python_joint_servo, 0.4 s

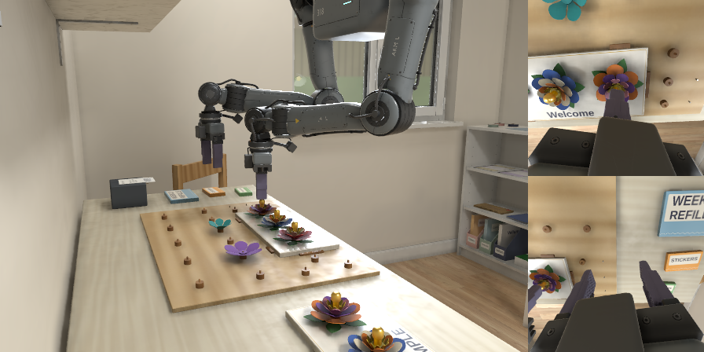R joints -15 -4 12 116 -2 -101 -21, 336 -309 150, 0 0 -100, 17 -98 0, 70. L joints 2 -3 -62 87 9 -90 38, 246 -112 82, 0 0 -100, -26 -97 0, 0. Torso joints 715. Base. Camera 657 1015 381, -34 -92 -20, -94 35 -1
right.servo_j([-0.257, -0.065, 0.216, 2.023, -0.037, -1.758, -0.365])
right.gripper.move(0.070)
left.servo_j([0.032, -0.055, -1.082, 1.510, 0.164, -1.574, 0.658])
left.gripper.move(0.000)
torso.move(0.715)
base.move(0.000, 0.000, 0.000)

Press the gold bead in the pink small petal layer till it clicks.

left.servo_j([0.031, -0.057, -1.081, 1.497, 0.163, -1.562, 0.658])
